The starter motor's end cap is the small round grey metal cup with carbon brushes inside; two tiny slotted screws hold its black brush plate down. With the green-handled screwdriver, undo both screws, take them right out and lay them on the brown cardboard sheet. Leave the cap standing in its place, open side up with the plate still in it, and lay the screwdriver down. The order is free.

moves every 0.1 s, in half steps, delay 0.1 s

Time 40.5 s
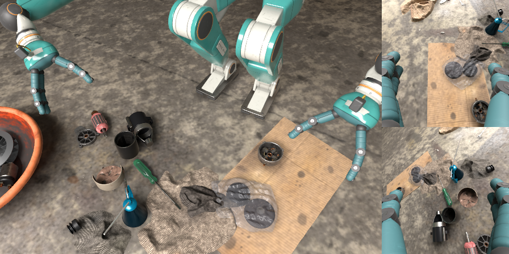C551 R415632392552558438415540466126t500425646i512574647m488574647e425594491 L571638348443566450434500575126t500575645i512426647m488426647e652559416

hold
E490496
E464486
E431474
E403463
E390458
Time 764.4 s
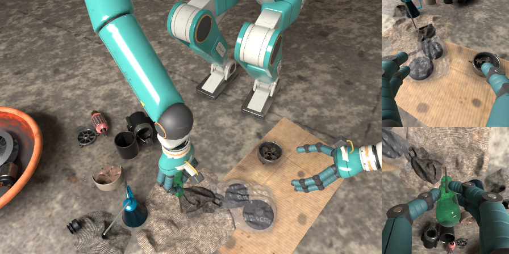C551 R489664346499600498426498433014t500485645i512513646m488518646e456554391 L570672359419555520531511595110t500565646i512437647m488437647e621566350

R476502525490500492500t500508497i500498499m500489496e444488509
R473504529489500490500t500507498i500499500m500490497
R471508533488500489500t500506498m500491497e438494518
R469510534488500489500i500499500e437500523
R467516537487500487500t500506498m500492497e431512534
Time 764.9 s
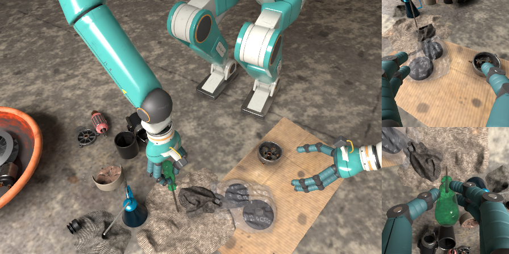C551 R482665353507599488426498433015t500484646i512514646m488518646e440551396 L570672360419555520531511595110t500565646i512437647m488437647e621566350

R467520537486500485500t500505498m500492498e428522543
R466526540487500487500i500499500
R466530540490500492500i500499500m500493498
R467532537495500496500i500499500
R468534535i500499500
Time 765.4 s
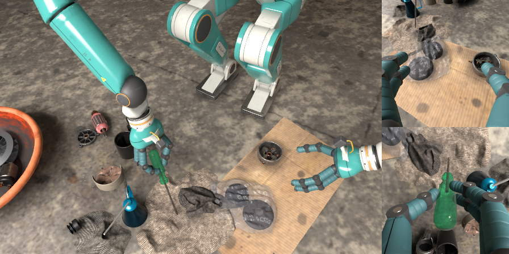C551 R472671364518596477426498433016t500483646i512514646m488518647e424557406 L570672360419555520531511595110t500565646i512437647m488437647e621566350

R471534533
R484522520i500499500
R494508506
hold
hold
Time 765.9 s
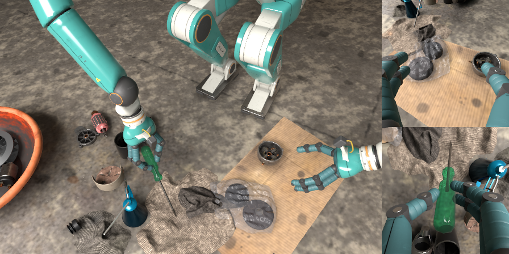C551 R469676368518596477426498433017t500483646i512515647m488518647e421561410 L570672360419555520531511595110t500565646i512437647m488437647e621566350

R489518512e499508506
R477536524e493524519
R475546528e493532523
R478546526e498532520
R481548522e503532517
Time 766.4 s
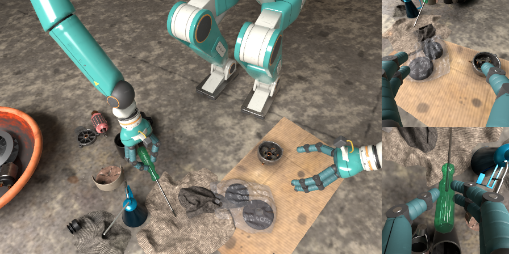C551 R464685373518596477426498433017t500483646i512516647m488518647e420567414 L570672359419555520531511595110t500565646i512437647m488437647e621565350

R484548520e507534515
R486546516e510532512
R487544513e514530510
R490542511e518530505
R492540510e521528503
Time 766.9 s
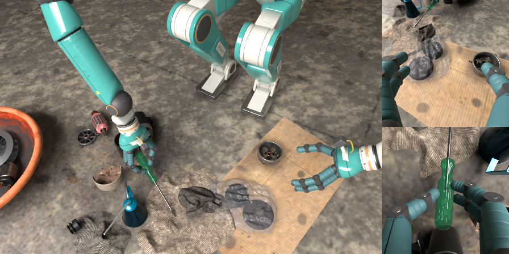C551 R460698378519596478426499433018t500483646i512516647m488519647e424576417 L570672359419555520531511595110t500564646i512437647m488437647e621566350

R493536504e522526501
R496534505e523524499
R498530504t500504499i500497499m500498500e522520498
R498524504i500497499e521516499
R496524505m500499500e519516500
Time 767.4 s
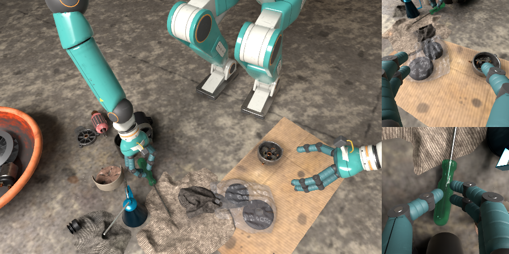C551 R459704378519595477426499433009t500488643i512515646m488514645e428580417 L570672360419555520531511594110t500565646i512437647m488437647e621565350

Rm500498500e516516499
Re514516500
R499524506499500503500e515516502
Re515516502
hold
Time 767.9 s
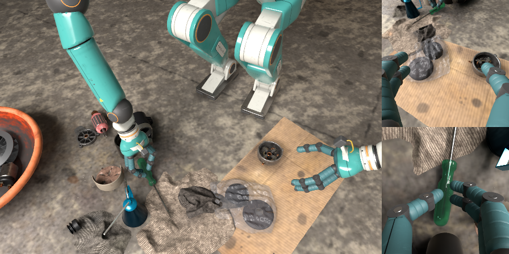C551 R459704378519595477426499433009t500488643i512515646m488514645e428580417 L570672360419555520531511595110t500565646i512437647m488437647e621566350

hold
R497508507i500497499m500499500
R497492507t500496502i500502500m500503501
R498466504t500485502i500512500m500512501
R500440500t500479502i500519501m500518501
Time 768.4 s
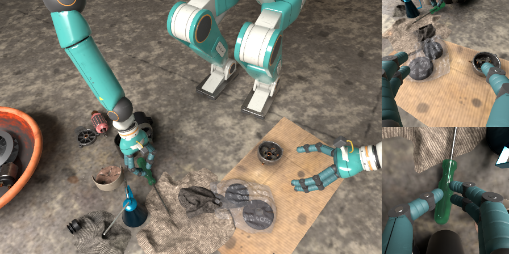C551 R459699379518596477426498433024t500480645i512520646m488521646e424578418 L570672360419555520531511595110t500565646i512437647m488437647e621566350

R500428500499500498500t500482501
R500426507498500497500m500509500
R494420516494500494500t500496500i500504500e440448533
R490414525490500492500
R486408535488500489500
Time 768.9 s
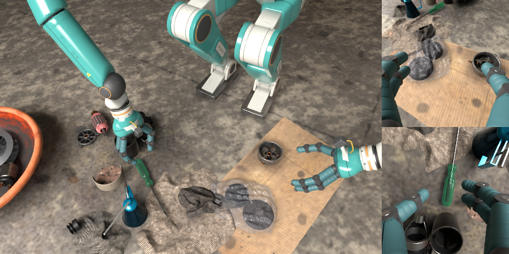C551 R458679382521594473425498433049t500466646i512532647m488533647e408565427 L570672359419555520531511595110t500565646i512437647m488437647e621566350

R485406543487500487500
R484406546486500485500
R485414543486500485500e454446584
R490436532488498489500
R494460520493498493500
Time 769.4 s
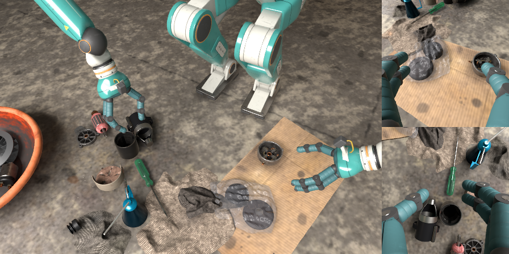C551 R454654393532586461425498433050t500466646i512533647m488533647e394551448 L570672359419555520531511595110t500564646i512437647m488437647e621566350

R498482511
hold
hold
hold
hold
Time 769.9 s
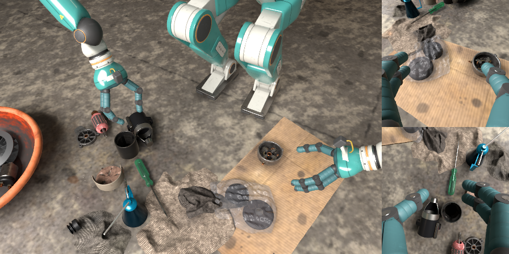C551 R453653393533586461425498433050t500466646i512533647m488533647e393550451 L570672360419555520531511595110t500565646i512437647m488437647e621566350

hold
hold
hold
hold
hold
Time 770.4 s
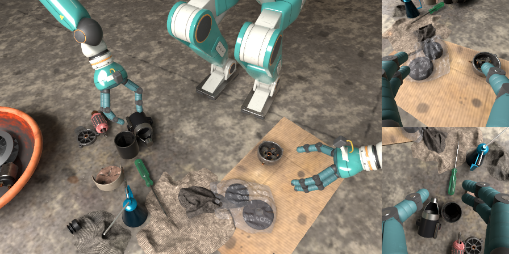C551 R453653393533586461425498433050t500466646i512533647m488533647e393550451 L570672360419555520531511595110t500565646i512437647m488437647e621566350

done
